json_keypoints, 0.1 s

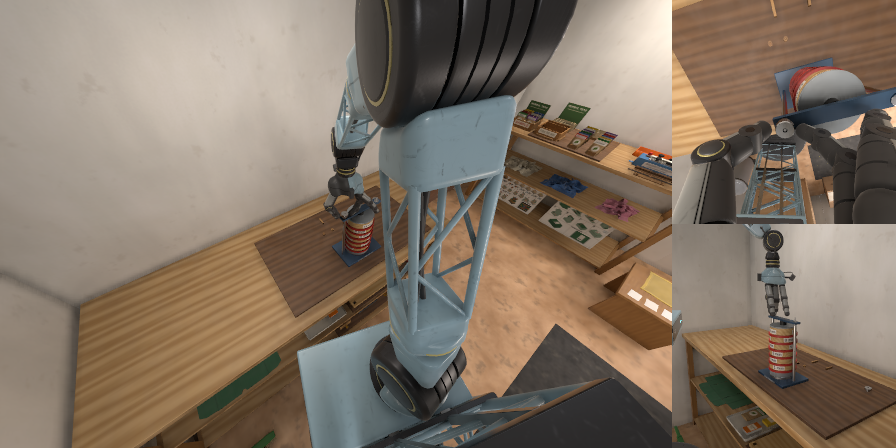R 568 -22 297, 0 0 -100, 0 -100 0, 32, tips 0 -29 176, 30 111 168, 0 27 178, -30 114 165. Head -17 48. Camera 15 180 885, 64 -20 -74, -29 -96 0
{"arm": {"points": [568.1, -21.8, 417.2, 567.8, 3.9, 297.1, 567.9, -48.4, 297.3], "thumb": [0.0, -29.1, 176.0], "index": [30.3, 110.6, 168.4], "middle": [0.0, 26.5, 178.0], "ring": [-30.3, 114.2, 165.1]}, "head": [-0.298, 0.838]}

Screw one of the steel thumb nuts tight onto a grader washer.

{"arm": {"points": [568.1, -22.5, 417.3, 558.3, 1.9, 297.2, 577.4, -47.7, 297.3], "thumb": [0.0, -28.9, 176.0], "index": [30.3, 123.0, 158.9], "middle": [0.0, 27.0, 178.0], "ring": [-30.3, 123.8, 157.8]}}
